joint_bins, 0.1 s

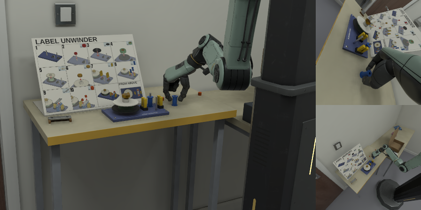R joints 32 4 96 35 -81 -88, 543 -156 885, 22 -19 -96, 64 77 -1, 11, tips 20 34 148, 21 76 150, 8 52 90, -13 48 79. Torso joints 771. Base. Camera -688 893 1372, 75 -59 -31, -61 -79 4

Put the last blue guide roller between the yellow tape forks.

128 128 128 128 128 128 12 128 129 128 128 127 128 128 128 128 128 128 128 128 128 128 128
